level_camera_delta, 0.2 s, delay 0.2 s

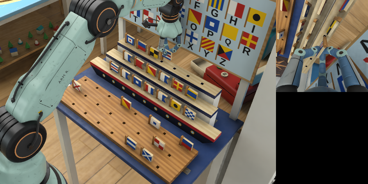R 134 756 1027, 4 100 5, 67 -6 74, 3, tips 0 -13 146, 6 5 143, -6 5 143. Base. Camera 1733, 2 69 72, 100 -2 0

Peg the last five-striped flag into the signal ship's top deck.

R499502500500500500499t500520488i490486490m509486490
